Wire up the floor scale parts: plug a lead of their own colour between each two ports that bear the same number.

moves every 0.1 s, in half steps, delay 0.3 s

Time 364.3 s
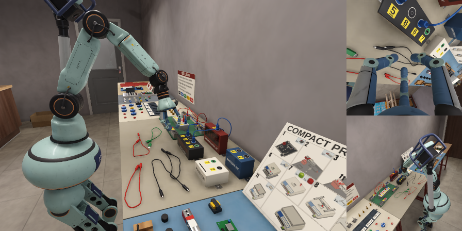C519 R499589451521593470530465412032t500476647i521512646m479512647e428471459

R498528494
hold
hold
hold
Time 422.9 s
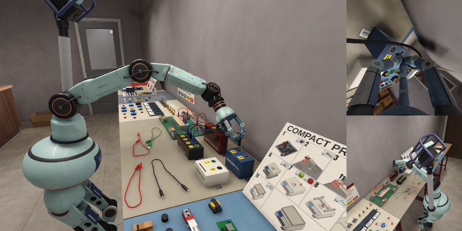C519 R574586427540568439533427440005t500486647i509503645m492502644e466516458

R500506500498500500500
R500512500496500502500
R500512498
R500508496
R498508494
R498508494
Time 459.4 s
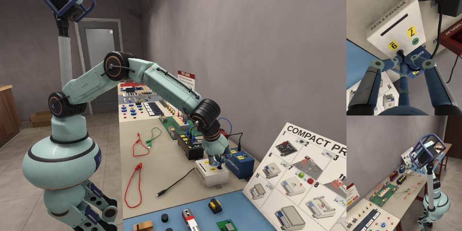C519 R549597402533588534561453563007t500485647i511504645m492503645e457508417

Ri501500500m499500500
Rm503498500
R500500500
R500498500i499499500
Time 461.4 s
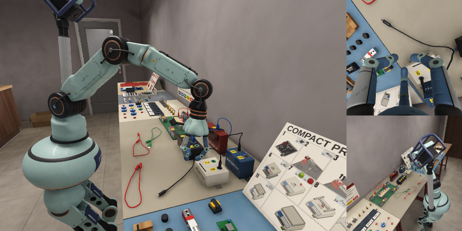C519 R516590396478596482570528566031t500476647i521512646m479512647e454496432

R444560496461492535500
R458560493476494526500
R476548492491500515500
R488526495
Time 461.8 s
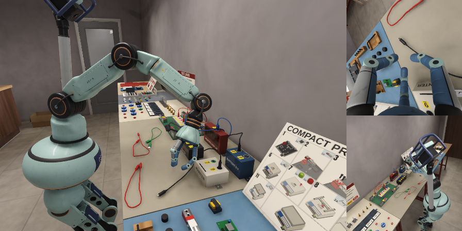C519 R503600394457577453555564554031t500476647i521512646m479512647e460503438

R496510500500500502500
hold
hold
hold
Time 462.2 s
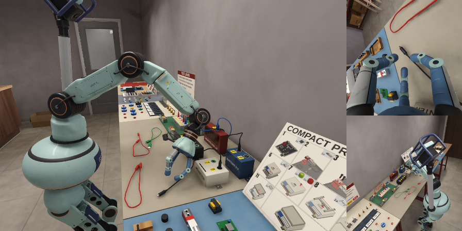C519 R500606393452572450550570552031t500476647i521512646m479512647e463508438

R491512487500504500500t500505500i496498500m504497500
R482524475500508500500
R478530468500510500500t500505500i496498500m505497500
R478530470500510500500t500502500i499499500m502499500
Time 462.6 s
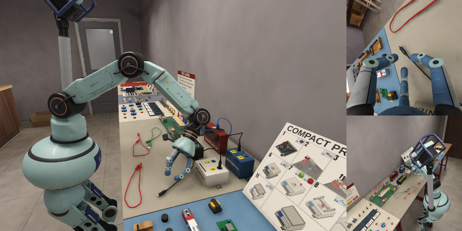C519 R499607392451572450551570551030t500477647i520512646m480512647e463509437

R485530481t500507497i493496497m508496496
R493528491t500501500i498499500m501500500
R498522498t500505498i495497498m506497497
R502514500t500497502i502501502m498501502
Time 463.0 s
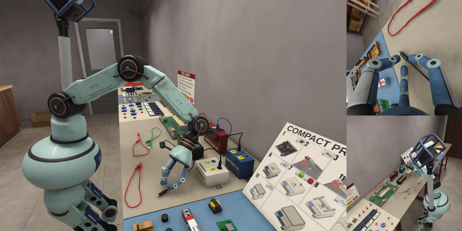C519 R495614386448572453554570548018t500483646i516509646m485508646e464512433

Rt500498501
R500502502t500497501
Rm497502501
hold
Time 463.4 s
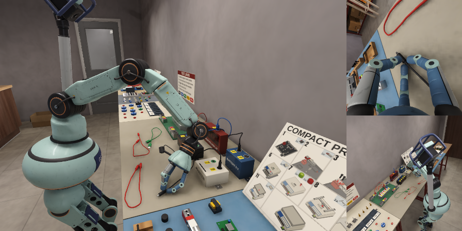C519 R495617386448572453554570548014t500484647i513507646m487507646e465514433

Rt500504500i493497499m507497499
Ri490495496m511495496
hold
Rt500501500
Ri494499498m505499498
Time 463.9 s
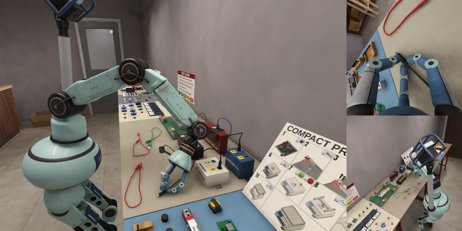C519 R495617386448572453554570548011t500485647i511506646m489506646e465514433

Rm505500498
Ri495500498
hold
hold
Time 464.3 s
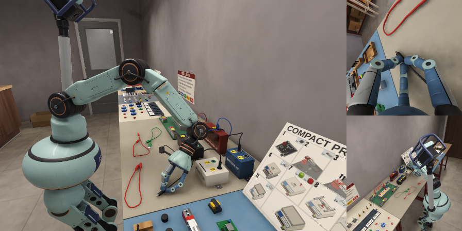C519 R495618386448572453554570548005t500487647i509503644m491503645e465514433

hold
Rt500488500i515510502m485510502
R500498500t500483500i523515502m478515502
Rt500486500i522514502m478514501
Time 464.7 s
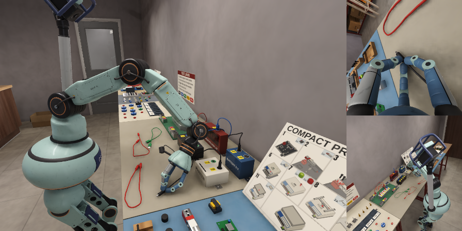C519 R495617386448572453554570548005t500487647i508503645m491503645e465514433

Ri516511501m484511501
Ri511510501m488509501
Ri509510502m491509502
R500504500
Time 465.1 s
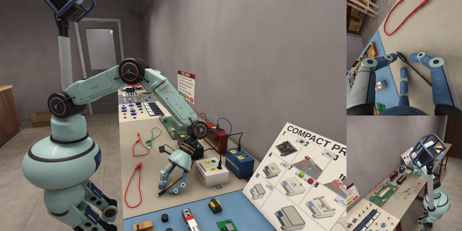C519 R495617386448572453554570548040t500471647i525512645m475512645e465514433

R500502500i507509503m494509503
R502500500i506509503m495508503
R506496504i504509503m497508503
R511496509i503508503
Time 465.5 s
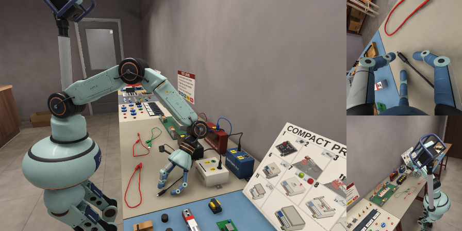C519 R495616386448572453554570548047t500470647i529514645m471515645e464514433

R515496513i501506502m500505502
R519494517i499504502m502503502
R523492520i498503501m503501501
R521482520i497500500m504498500
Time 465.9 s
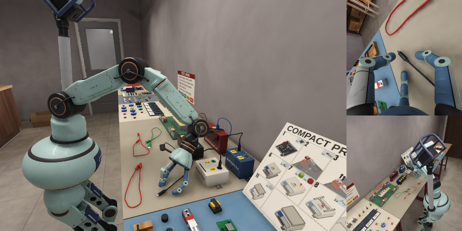C519 R496615387448572453554570548053t500470647i532519647m468519647e465514434

R515470515i496495499m504495498
R510470507i496494498m503494498
R504486502
R500496500i498497499
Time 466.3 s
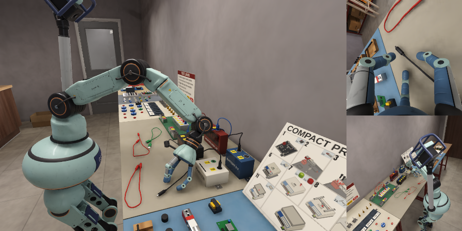C519 R501611392448572453553570548051t500470647i530521649m471520649e465514436

hold
hold
R498492498t500505500i495497500m505497500
R494486496
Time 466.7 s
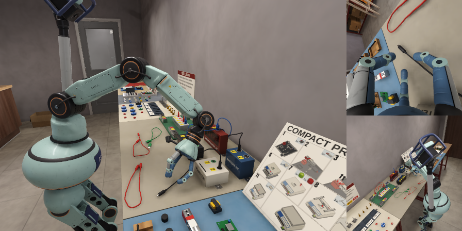C519 R501608392448572453554570548044t500470647i526515647m473515647e465513436

R494490496t500505500i496497500m505497500
Rt500509497i489493496m511494496
Rt500502499i497498499m503499499
Rt500499500i501501500m499501500
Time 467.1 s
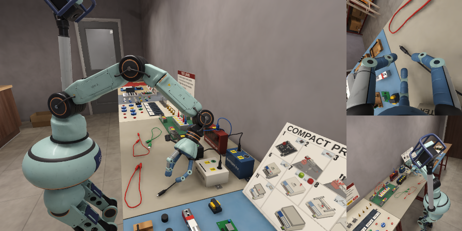C519 R500606392448572453554570548034t500475647i522513647m478513647e464511436

hold
Rt500498501i503502501
hold
hold
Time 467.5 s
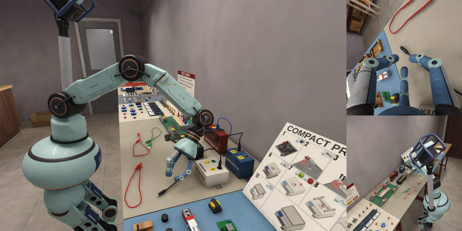C519 R500606391448572453554570548029t500477646i519511646m481511646e464511436

R489512491500498500500t500505500i497498500m503498500
R477524482
R473530480500496500500t500505500i496498500
R475530482500494500500t500503500i497498500m503498500
R483528487t500504498i494497498m505497498
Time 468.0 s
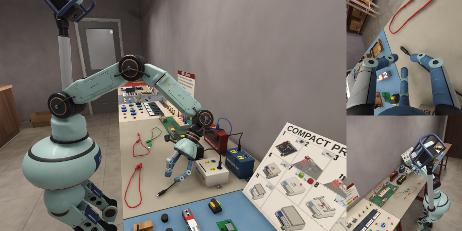C519 R499608390449572453553570548028t500479646i519511646m481511646e464511435

R492528493t500501500i498499500m502499500
R498522498t500506498i493496497m506496497
R500514500t500498501i501501501m498501501
R500506500t500505498i493496497m507496497
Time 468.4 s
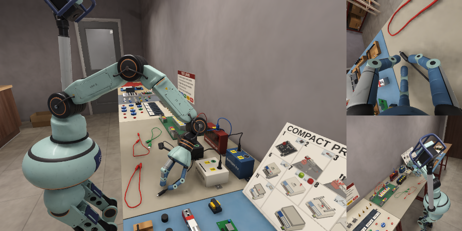C519 R494615387450572451552570549017t500484645i514508646m485509645e464512434

Rt500497501i503502502m498502502
Ri504502502
hold
Rm497502502
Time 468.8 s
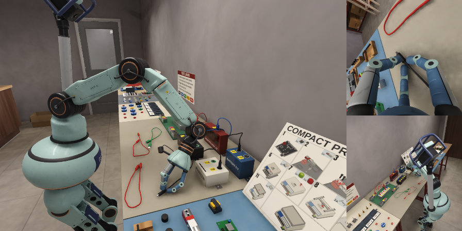C519 R494617386450572451552570549010t500486645i510506644m489506644e464513433

R500496500i503503502m496502502
R500490500i503503502
R498492498i502502501
R496498496i500500499m500500499
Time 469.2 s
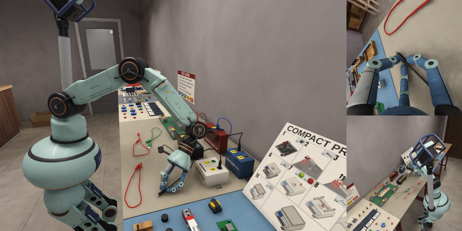C519 R494617386450572451552570549015t500483646i514507646m487507646e464513433

R498508496m501500499
R500512498m501500500
R500508500
Ri500501501
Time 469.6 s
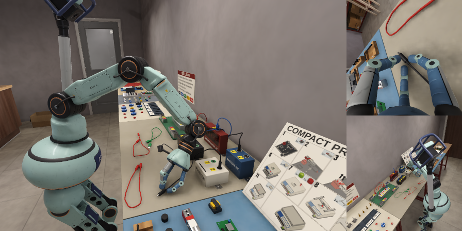C519 R494616386450572451552570549019t500483646i515509647m484509647e464513433

R500504500
Ri500502501
Rt500504500i493498500m506498500
Ri489496497m511496496
Ri491497496
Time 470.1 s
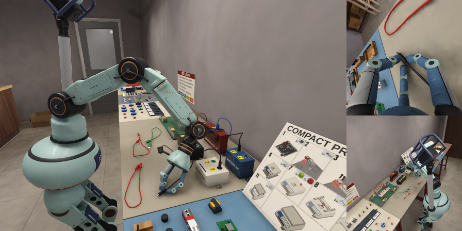C519 R494617386450572451552570549017t500483646i515507646m485507646e464513433

Ri493498496
Ri494499497
Ri495500498
hold
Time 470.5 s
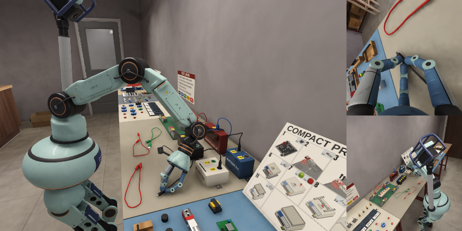C519 R494618386450572451552570549006t500487646i509504644m491504645e464513433

hold
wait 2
R500488500
R500474500
R498452500
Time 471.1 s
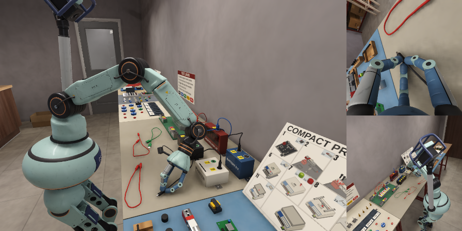C519 R494618386450572451552570549006t500487646i509504645m491504645e464513433

R498438500
R500454500
hold
hold
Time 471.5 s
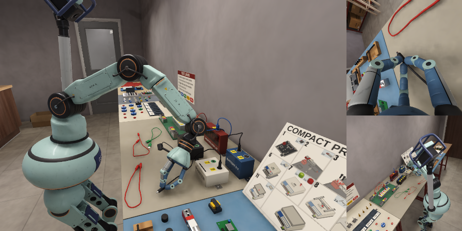C519 R494610386450572451552570550006t500487646i509504645m491504645e461507434

hold
R492480503
R486454505500500498500
R480426505501502492500
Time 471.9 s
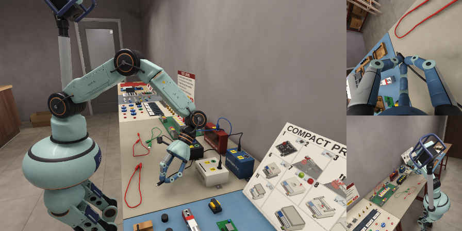C519 R494606386450572452552570550006t500487646i509504645m491504645e461506434

R476410502503506486500
R480402497507510480500
R489402489510512475500
R503412482510514473500
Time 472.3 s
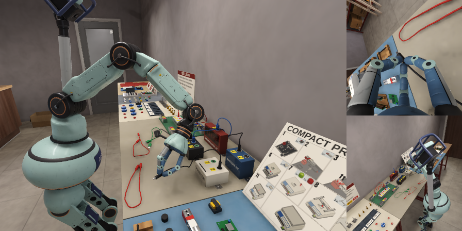C519 R490594387453574452555567549006t500487646i509504645m491504645e452493435

R520426475510514473500
R541442465510512471500
R555460460510510469500
R567478457512510469500
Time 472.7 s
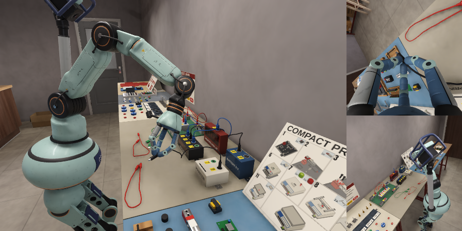C519 R490575384464585462571551548006t500487646i509504645m491504645e439480434

R575490455512508469500
R581502458514506469500
R585506462514504469500
R588508468514500469500
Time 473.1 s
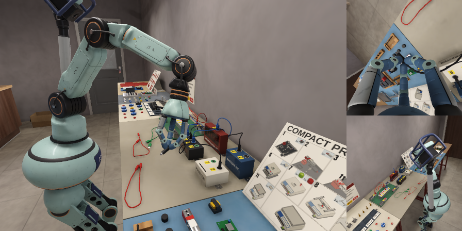C519 R503567376483595472585529545006t500487646i509504645m491504645e440482428

R592508477514498467500
R591504488512496467500
R590498500512494467500
R587490516512492467500
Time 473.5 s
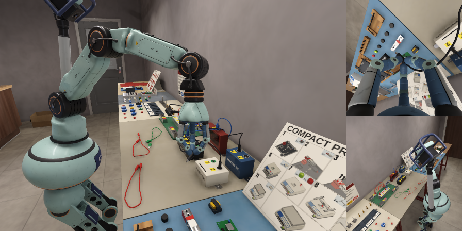C519 R523568369505599484589503545006t500487646i509504645m491504645e446492419

R584480528512490469500
R575468545514490469500
R564460559516490469500
R549448568516490471500
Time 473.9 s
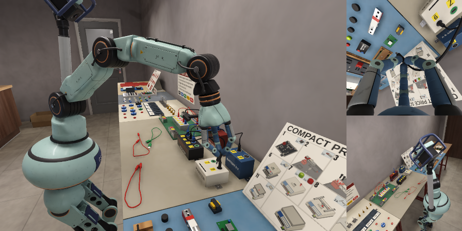C519 R543566370529596494585478548006t500487646i509504645m491504645e450498416

R537442573516490475500
R525440576516490477500
R519442578518492479500
R516450581517492481500
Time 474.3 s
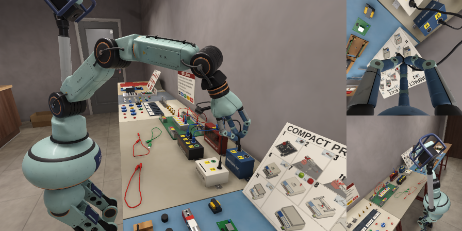C519 R557556384548587507574455550006t500487646i509504645m491504645e449495420

R518468584517492483500
R527510574519492487500
R536554555519494493500
R538584531518498499500
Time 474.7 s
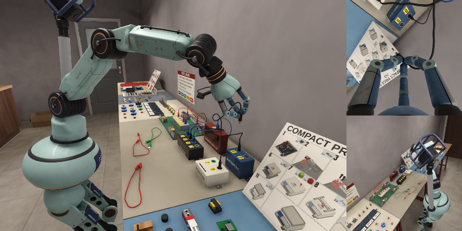C519 R561543402560577521563438548006t500487646i509504645m491504645e445487426

R535594513516500501500
R534596502510500501500
R532594498506500500500
R524572496504500500500
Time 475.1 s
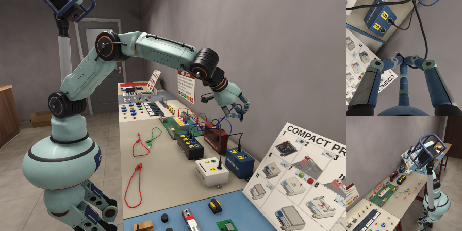C519 R569556412562571533559430540006t500487646i509504645m491504645e452497424

R514546495
R506520496500500500500
hold
R500500500
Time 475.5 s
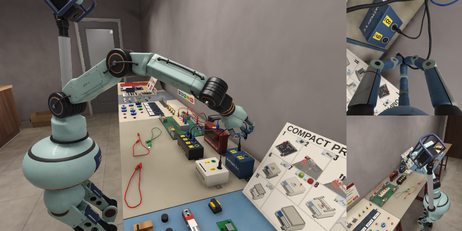C519 R575574412561570536560429537006t500487646i509504645m491504645e459508422

hold
hold
hold
hold
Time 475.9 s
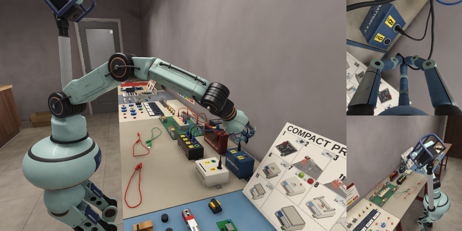C519 R575575412561570536560429537006t500487646i509504645m491504645e459509421

hold
R500520498504500498500
R502540498506500498500
R504550498508502499500
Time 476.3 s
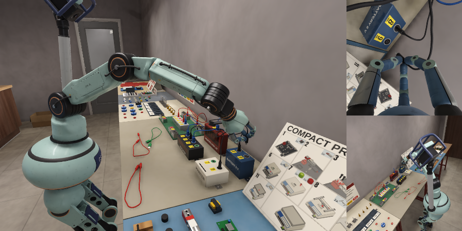C519 R575575412561570536560429537006t500487646i509504645m491504645e459509421

R502546498508502497500
R500528500
hold
R500500500
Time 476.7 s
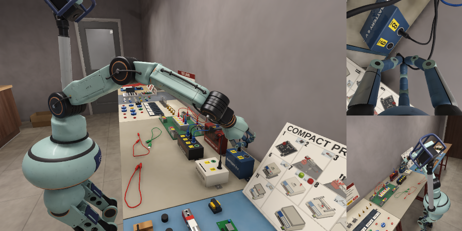C519 R576583411563568539559426533006t500487646i509504645m491504645e461514419

hold
hold
hold
hold
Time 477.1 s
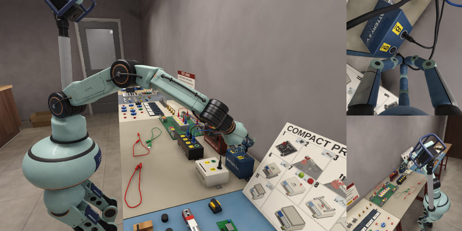C519 R576586411563567539558426533006t500487646i509504645m491504645e461515419

hold
hold
hold
hold
